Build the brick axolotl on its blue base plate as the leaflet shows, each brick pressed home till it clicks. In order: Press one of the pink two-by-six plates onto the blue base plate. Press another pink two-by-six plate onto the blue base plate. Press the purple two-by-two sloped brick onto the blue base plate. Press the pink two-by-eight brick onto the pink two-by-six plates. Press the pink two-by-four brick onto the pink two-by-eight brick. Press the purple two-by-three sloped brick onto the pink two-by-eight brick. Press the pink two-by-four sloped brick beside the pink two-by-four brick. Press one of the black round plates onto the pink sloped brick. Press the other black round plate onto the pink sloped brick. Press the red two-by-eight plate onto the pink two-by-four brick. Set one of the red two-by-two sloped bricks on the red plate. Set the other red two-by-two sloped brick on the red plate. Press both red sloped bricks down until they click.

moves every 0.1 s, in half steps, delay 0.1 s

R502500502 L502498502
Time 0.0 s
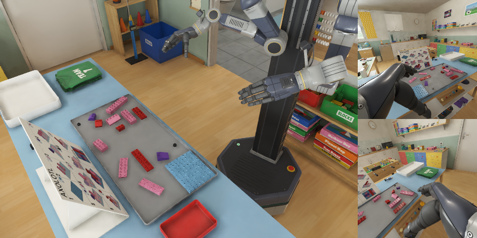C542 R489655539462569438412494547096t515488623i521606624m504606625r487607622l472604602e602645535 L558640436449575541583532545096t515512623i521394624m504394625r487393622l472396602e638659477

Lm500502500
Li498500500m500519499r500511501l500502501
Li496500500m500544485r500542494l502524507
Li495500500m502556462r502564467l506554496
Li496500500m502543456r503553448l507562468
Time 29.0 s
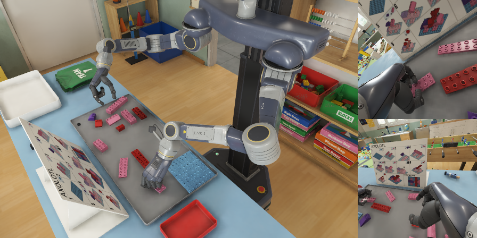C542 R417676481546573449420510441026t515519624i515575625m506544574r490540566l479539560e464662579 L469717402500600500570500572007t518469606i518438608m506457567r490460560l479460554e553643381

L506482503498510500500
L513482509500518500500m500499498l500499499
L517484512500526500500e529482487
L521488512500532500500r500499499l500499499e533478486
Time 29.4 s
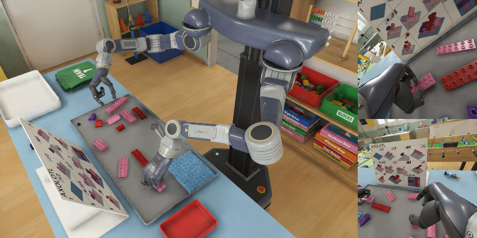C542 R417676481546573449420510441026t515519624i515575625m506544574r490540566l479539560e464662579 L470714403500600499575500566007t517469606i518437608m506456565r490459558l478459553e555641380

L522490514500536500500e533482488
L522492514502536500500e537482488
L524492514502536500500e535482490
L524494514500536500500e533480490
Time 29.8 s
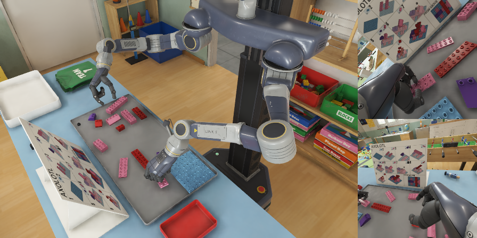C542 R417676481546573449420510441026t515519624i515575625m506544574r490540566l479539560e464662579 L474712405500600500589500545008t517469606i518437608m506456564r490458557l478458552e563636378

L522496514500536500500e526476495
L522494516500536500500
L522496516500536500500
L524498516502536500500
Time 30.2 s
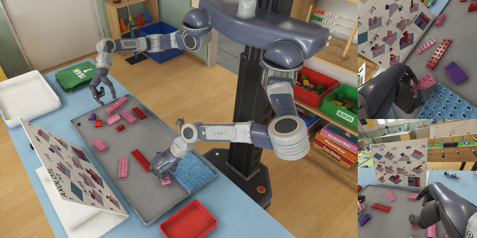C542 R417676481546573449420510441026t515519624i515575625m506544574r490540566l479539560e464662579 L479711409500600499598500518008t517469606i518437608m506456564r490458557l478458552e569631376

L524496514502536500500
L524498514500536500500i501505497r500499499e506462503
L522498514500536500500i500505498e499462506
L522498514500536500500e502474504
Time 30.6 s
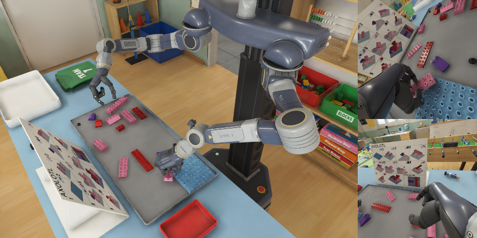C542 R417676481546573449420510441026t515519624i515575625m506544574r490540566l479539560e464662579 L484711412500600499599500487008t517469606i518437608m506456564r490458557l478458552e572622377

L522498514500536500500i501505497m500500499e512496499
L522500514500536500500i501504498e521520494
L522500516500536500500e527540491
L524500516500536500500e527548493
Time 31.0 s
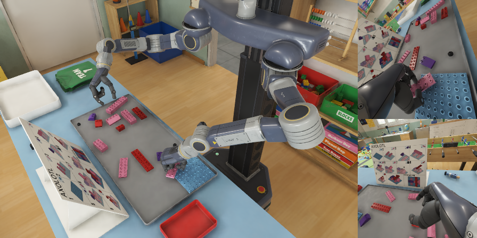C542 R417676481546573449420510441026t515519624i515575625m506544574r490540566l479539560e464662579 L488710415500600499593499464008t517469606i518437608m506456563r490457556l478458551e575623376

L524502516500538498500e518546496
L522502516502538500500e512546499
L520500516502536500500
L522502514500534500500
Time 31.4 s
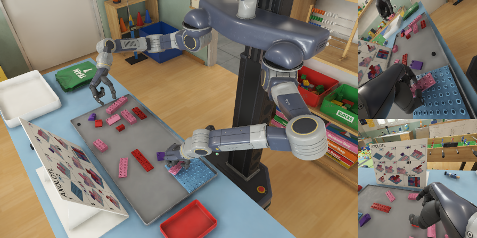C542 R417676481546573449420510441026t515519624i515575625m506544574r490540566l479539560e464662579 L492711418500600500580499440008t517469606i518437608m506456563r490457556l478458551e579632375

L519504512500530500500
L515506508500524500500
L511506507500518500500
L509506505500512500500
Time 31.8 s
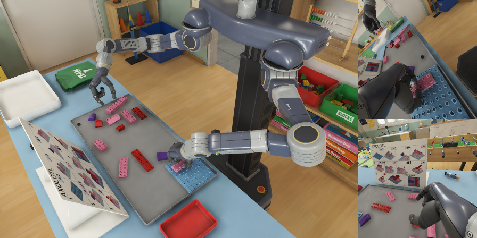C542 R417676481546573449420510441026t515519624i515575625m506544574r490540566l479539560e464662579 L496712421500600500564500423008t517469606i518437608m506456563r490457556l478458551e581638375

L506504503500506500500
hold
hold
hold
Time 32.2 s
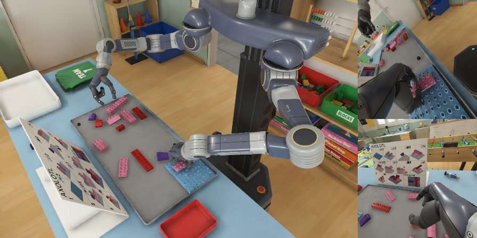C542 R417676481546573449420510441026t515519624i515575625m506544574r490540566l479539560e464662579 L497713422500600500559500420008t517469606i518437608m506456563r490457556l478458551e580640376

L502502500
L502504500502500502500
L502504500
L502502500
L502502502
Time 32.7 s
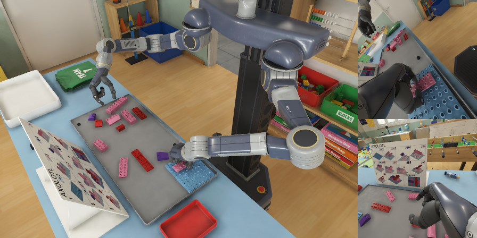C542 R417676481546573449420510441026t515519624i515575625m506544574r490540566l479539560e464662579 L497713421500600501559501420008t517469606i518437608m506456563r490457556l478458551e581641376

L502502502
L502502502
L502504502
L502504500
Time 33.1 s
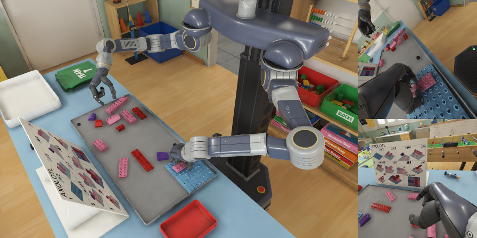C542 R417676481546573449420510441026t515519624i515575625m506544574r490540566l479539560e464662579 L497714422500600501559501420008t517469606i518437608m506456563r490457556l478458551e581642376

L502502500
L502502500i501505497
Lt501495498i501506497
Li501507497
Lt500493497i501508496m500499500
L502502500t501492497i502509496l500500499
L502506500i502510495
L502510500t501491496e492500501
L502514500
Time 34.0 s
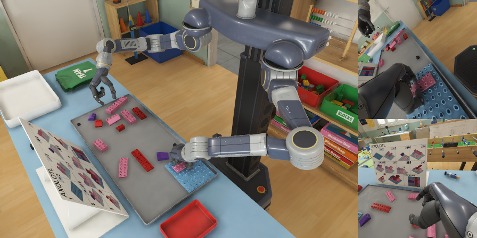C542 R417676481546573449420509441026t515519624i515575625m506544574r490540566l479539560e464662579 L497715422499600501559501420008t518469606i518437607m506455563r490457556l478458551e581642376

L502518500
L502520500
L502524500
L502528500
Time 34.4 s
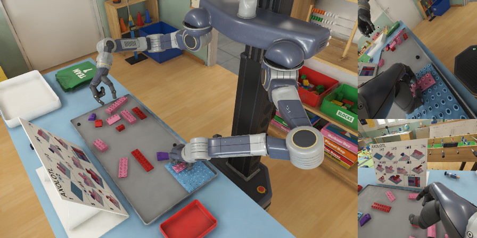C542 R417676481546573449420509441026t515519624i515575625m506544574r490540566l479539560e464662579 L497715422499600501559501420008t518469605i518437606m506455563r490457556l478458551e581642376

L502532500
L502534500
L502534500498500498500
L502532502493500495500
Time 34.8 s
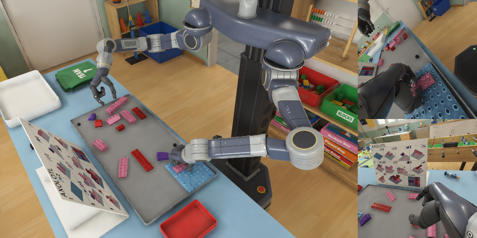C542 R417676481546573449420509441026t515519624i515575625m506544574r490540566l479539560e464662578 L497716422499600501559502420009t518469604i518436606m506455563r490457556l478458551e580643376

L500532502491500493500
L502532500498500496500i501510499
L504532500504500504500
L504532500509500505500
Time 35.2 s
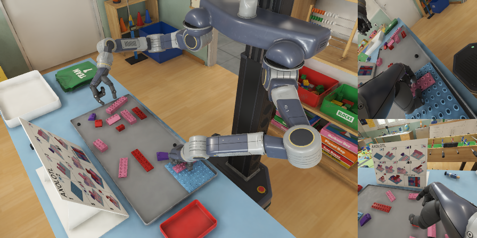C542 R417676481546573449420509441026t515519624i515575625m506544574r490540566l479539560e464662578 L497716422500600499559499420009t518469604i518437605m506455563r490457556l478458551e580643376

L504532498509500505500
L502532500502500500500
L500530502493500495500e482492498
L500524502
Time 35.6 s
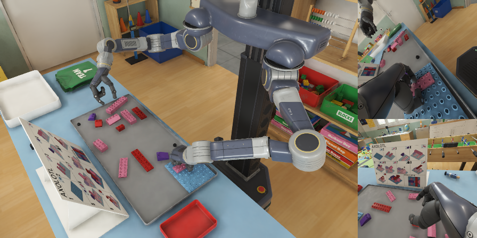C542 R418676481546573449420509441026t515519624i515575625m506544574r490540566l479539560e464662578 L497716422497600503560505420009t517469604i518436606m506455563r490457556l478458551e582645376

L502516502498500496500
L502508500
L502500500
L502500500
